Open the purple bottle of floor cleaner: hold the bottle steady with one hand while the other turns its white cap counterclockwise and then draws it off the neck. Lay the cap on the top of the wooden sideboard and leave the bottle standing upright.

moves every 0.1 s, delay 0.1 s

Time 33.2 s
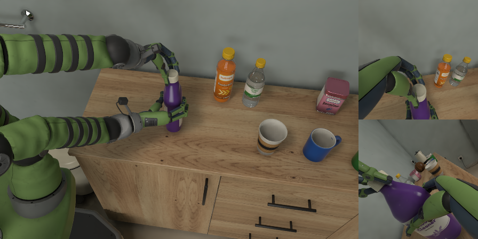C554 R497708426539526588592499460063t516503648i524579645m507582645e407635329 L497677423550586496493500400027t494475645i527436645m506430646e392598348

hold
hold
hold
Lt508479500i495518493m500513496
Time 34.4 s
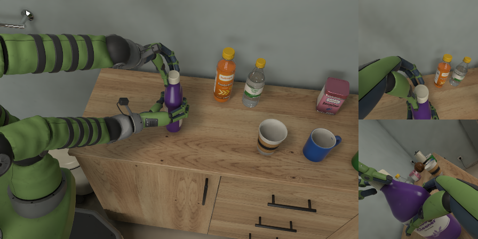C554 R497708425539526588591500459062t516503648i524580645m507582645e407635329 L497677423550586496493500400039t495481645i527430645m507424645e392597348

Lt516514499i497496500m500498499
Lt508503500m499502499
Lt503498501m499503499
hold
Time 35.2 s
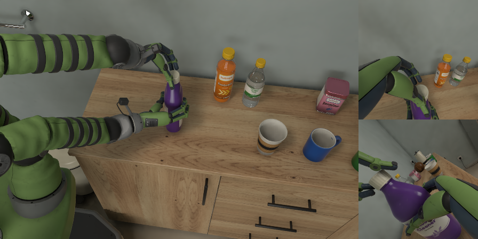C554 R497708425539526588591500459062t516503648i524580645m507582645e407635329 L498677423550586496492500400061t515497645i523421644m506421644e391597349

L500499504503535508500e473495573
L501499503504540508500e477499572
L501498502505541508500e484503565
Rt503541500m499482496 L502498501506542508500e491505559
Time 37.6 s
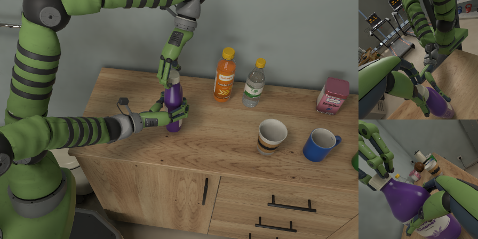C554 R497708425539526588591500459062t515503648i524580645m506582646e407635329 L498677424501600499546501589060t515497645i523421644m506421644e428609410

hold
L500499499t500499500i500502499m500501500
L501499498t500495500i500506499m500505500
Lt500495501i500505500
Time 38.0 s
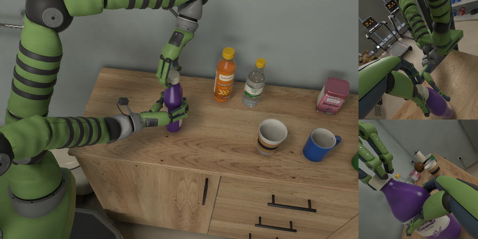C554 R497708425539526588591500459062t515503648i524580645m506582646e407635329 L498677425500600499548501588060t515497645i523422644m506422644e429609410

Lt500495500i500504500m500505500
Lt500495500i500504500m500505500
Lt500495500i500505500m500505500
Lt499502500i500504500m500505500
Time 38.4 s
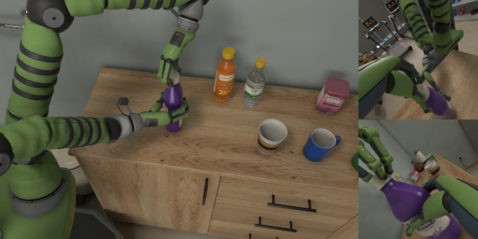C554 R497708425539526588591500459062t515503648i524580645m506582646e407635329 L499677424500600499548501588046t515490646i523428644m506428643e429610410

Lt499500500i500499500m501500500
Lt500493501i500502500m500500499
Lt500486501i499505498m500501499
L499499499t501484501i499508498m500504499
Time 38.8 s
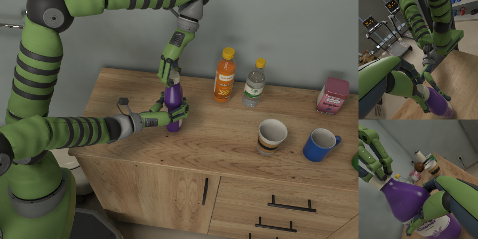C554 R497708425539526588591500459062t515503648i524580645m506582646e407635329 L499677424500600499548501588044t515489646i523430644m506430643e429610410

hold
Lt501488501m500505499
L499499499501498500500i499508498
L498499499501485500500
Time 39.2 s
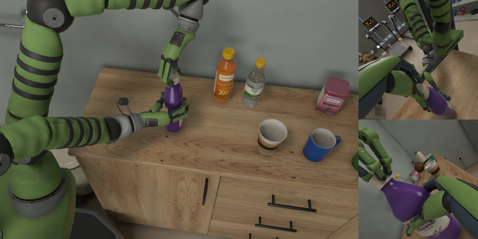C554 R497707425539526588591500459062t515503648i524580645m506582646e407635329 L499677424500600499548501588040t515486647i523431643m506430644e429610410

L498499499500470500500
L497499499500453500500
L497499499500441500500
L496499499500434500500
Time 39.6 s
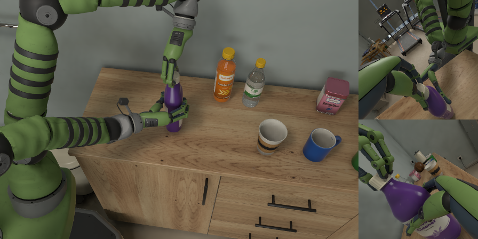C554 R497707425539526588591500459062t515503648i524580645m506582646e407635329 L499677425500600500521500598040t515486647i523431643m506430644e424608410

L496499498500432500500
L496499498500431499500
L497499497500432499500
L497499497500437499500
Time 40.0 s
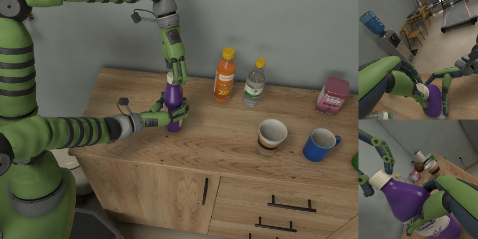C554 R497707425539526588591500459062t515503648i524580645m506582646e407635329 L498677424499600500447499585040t515486647i523431643m506430644e404603409

L498499497500443499500
L499499497500448499500e465495481
L499499497501453499500
L499499497501456499500
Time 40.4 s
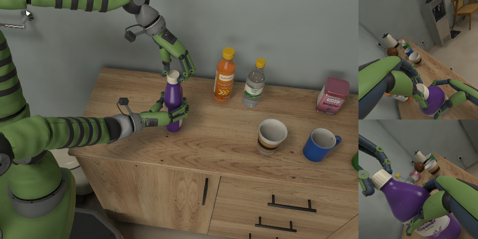C554 R497708425539526588591500459062t515503648i524580645m506582646e408635329 L497677424499600499405499530040t515486647i523431643m506430644e387601405

L500499497501458499500
L500499498501459500500
L500499498501459500500
L500499498501459500500
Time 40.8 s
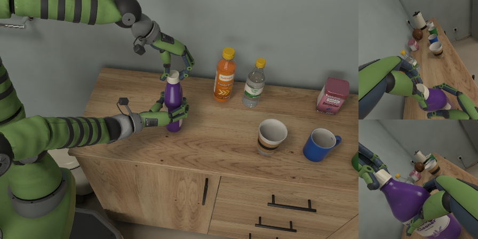C554 R497708425539526588591500459062t515503648i524580645m506582646e407635329 L497677423500600499402500479040t515486647i523431643m506430644e383598396

L500499498501458500500
L501499498501456500500
L501499498501454500500e525496477
L501499498500449500500
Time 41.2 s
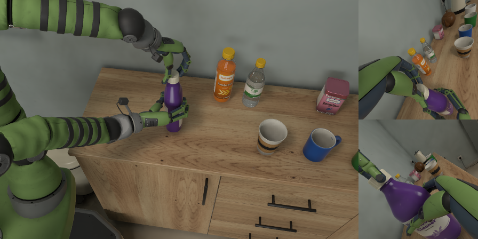C554 R497708425539526588591500459062t515503648i524580645m506582646e407635329 L497677423500600499423499436040t515486647i523431643m506430644e387596386

L501499498500444500500
L502499499500448500500
L501499499501459500500e532505524
L500499499500471500500
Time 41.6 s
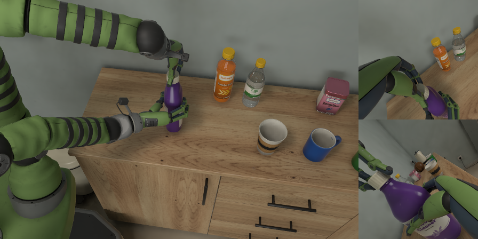C554 R497708425539526588591500459062t515503648i524580645m506582646e407635329 L498677422500600499474499403040t515486647i523431643m506430644e398596384

L499500499500478501500
L499500499499480501500
L499500499499480500500
L499499500499480500500t503489501e520526569
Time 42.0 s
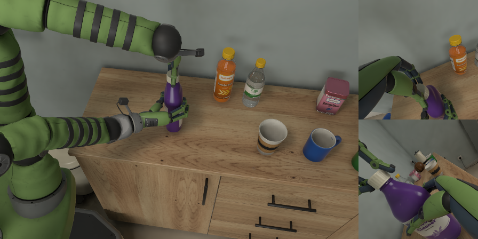C554 R497708425539526588591500459062t515503648i524580645m506582646e407635329 L498677422500600500505500400040t515486647i523431643m506430644e405598394

L499499500499477500500
L500499500500471500500
L501499499500469501500
L500497498500477501500
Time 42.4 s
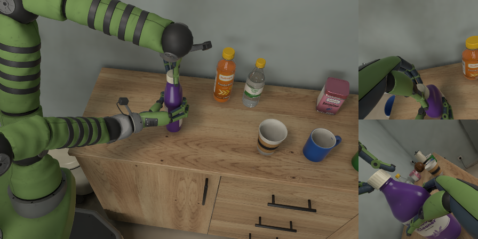C554 R497708425539526588591500459062t515503648i524580645m506582646e407635329 L498676423501600499532499405040t517486647i523431643m506431644e412607416

L499496498t500488501
hold
hold
hold
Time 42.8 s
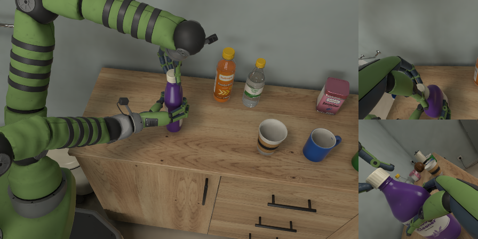C554 R497708425539526588591500459062t515503648i524580645m506582646e407635329 L499676423500600499550499414040t517485647i523431644m506430644e418612421

L499495499e500497495
L499491499t499489500e498495492
L499486499e497492488
L498483500
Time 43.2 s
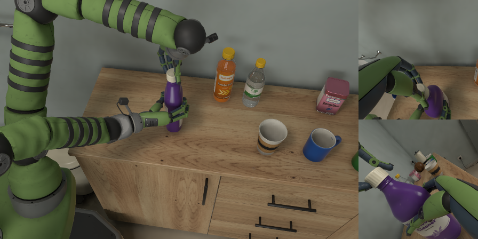C554 R497708425539526588591500459062t515503648i524580645m506582646e407635329 L499675423500600499550499414040t516485647i523431644m506430644e418611420

L492480506
L483479514
L472483525
L463488532
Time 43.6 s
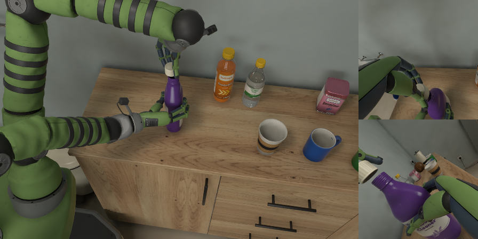C554 R497708425539526588591500459062t515503648i524580645m506582646e407635329 L497669425500600499550499414040t515485646i523431644m506430644e414607415

L456494539
L450500544
L446507548
L445515550
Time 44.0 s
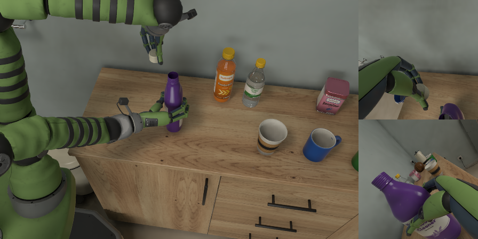C554 R497708425539526588591500459062t515503648i524580645m506582646e407635329 L483667437500600499550499413040t515485646i523431644m506430644e402598393

L446525549
L450535545
L455546540
L462556533
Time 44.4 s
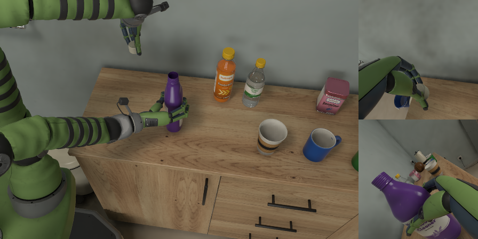C554 R497708425539526588591500459062t515503648i524580645m506582646e407635329 L465674454500600499550499413040t515485646i523431644m506430644e397595382

L470564525
L478569518
L485573512
L491575508
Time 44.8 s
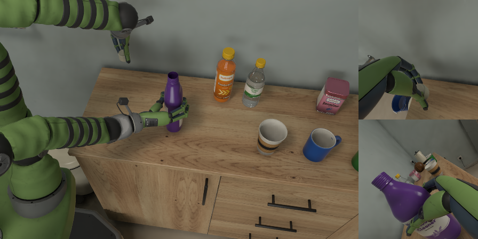C554 R497708425539526588591500459062t515503648i524580645m506582646e407635329 L454695464500600499550499414040t515485646i523431644m506430644e398596387

L494572504
L497564501
L498552499
L499540499
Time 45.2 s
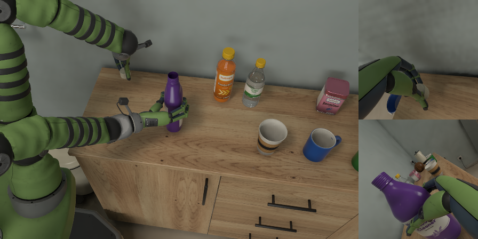C554 R497708425539526588591500459062t515503648i524580645m506582646e407635329 L451720466500600499550499414040t515485646i523431644m506430644e403601403

L499529499
L499518500
L499511500
L500506499t502489501i500507498m500505498
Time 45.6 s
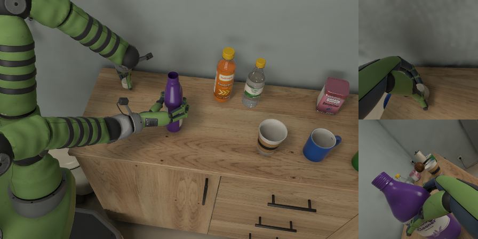C554 R497708425539526588591500459062t515503648i524580645m506582646e407635329 L451732466500600499550499414040t515485646i523431644m506430644e406605414

L500504499
hold
hold
hold
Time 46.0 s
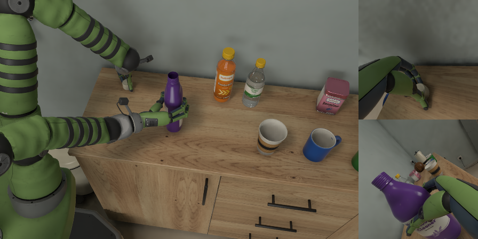C554 R497708425539526588591500459062t515503648i524580645m506582646e407635329 L452734466500600499550499414040t516485647i524431644m506430644e407606416

Rt502523502i498479495m500490498 Lt500494501i499504499m500503499
Rt500502500i500498500m500499500 Lt500499500i500501500m500501500
Rt500499501i500501500m500501500 Lt500501500i500499500m500499500
Rt500498499i500501500m500501500 Lt500501500i500498500m500498500
Rt500498499i500502500m500502500 Lt500502500i500498500m500498500
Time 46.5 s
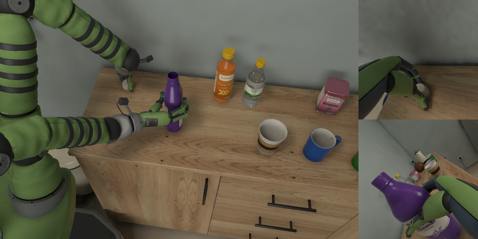C554 R497708425539526588591500459066t515501647i524582646m506583646e407635329 L452734466500600499550499414043t516487646i524430644m506429644e407606416

Rt500498499i500502500m500502500 Lt500502500i500497500m500497500
Rt500488499i499511499m500511499 Lt500509499i500493500m500493500
Rt501476494i499520498m500518498 Lt499514498i500488500m500488500
Rt500476494i500522498m500520498
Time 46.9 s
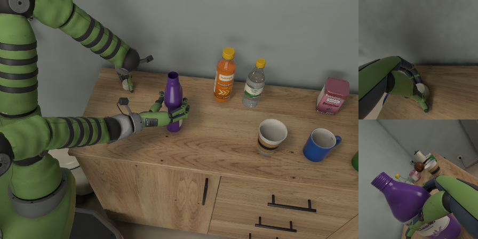C554 R497708425539526588591500459076t515496647i524586645m506588646e407635329 L452734466500600499550499414051t516491646i524425644m506425644e407606416

Rt500486496i500517499m500516499 Li499495500m500495500
Ri500508500
hold
R498498496m499500500 L499496499
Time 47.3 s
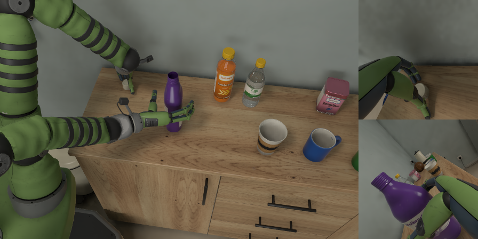C554 R497708425539526588591500459118t515473641i523610644m507610644e407635329 L452734466500600499550499414072t515502645i523416644m506416644e407606416

R497496490t500499500 L499490499
R494493481 L499482500
R492490472 L498473500
R489486463 L497463501
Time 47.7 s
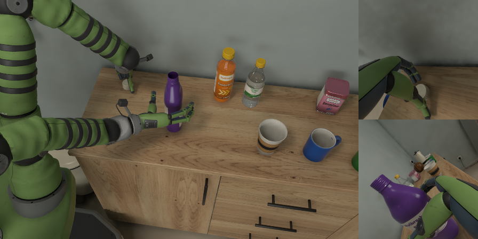C554 R496707423539526588591500459118t515472641i523611644m506611644e407633327 L452732466500600499550499414072t515503645i523416644m506416644e406605413

R487482454 L496454502
R485478448 L495448503
R485474446e489463461 L493446505
R486473450e487467462 L492449506
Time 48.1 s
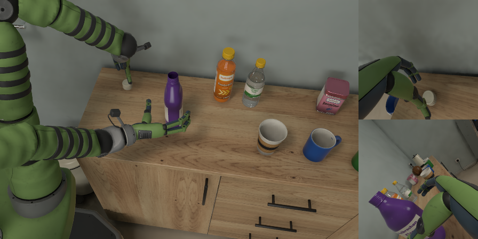C554 R493702409539526588591500459118t515472641i523611644m506611644e406623318 L451718467500600499550499414072t515503645i523416644m506416644e402600402

R489475460 L492458506
R492481472 L493470504
R495489485 L496483502
hold
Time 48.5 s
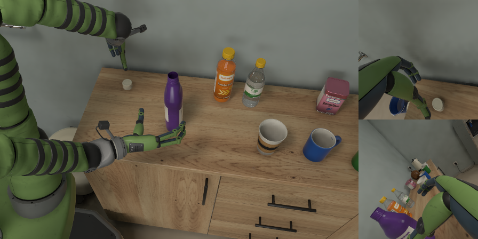C554 R489693394539526588591500459118t515472641i523611644m506611644e402613306 L448703469500600499550499414072t515503645i523416644m506416644e399597391

R499498498 L499498500
hold
hold
hold
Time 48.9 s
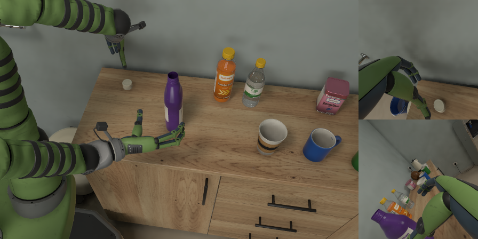C554 R489692392539526588591500459118t515472641i523611644m506611644e402612304 L448702469500600499550499414072t515503645i523416644m506416644e398597390

hold
hold
hold
hold
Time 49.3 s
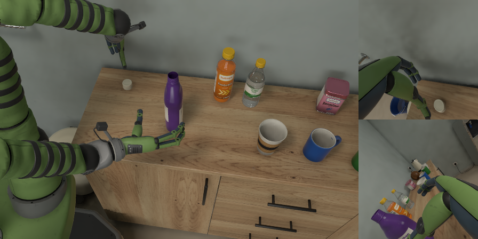C554 R489692392539526588591500459118t515472641i523611644m506611644e402612304 L448702469500600499550499414072t515503645i523416644m506416644e398597390

hold
hold
hold
hold
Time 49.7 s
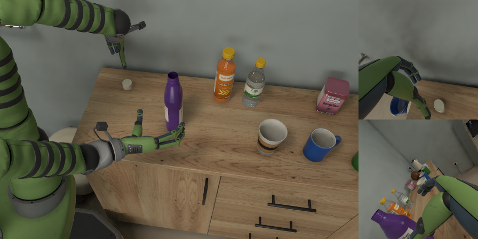C554 R489692392539526588591500459118t515472641i523611644m506611644e402612304 L448702469500600499550499414072t515503645i523416644m506416644e398597390

done
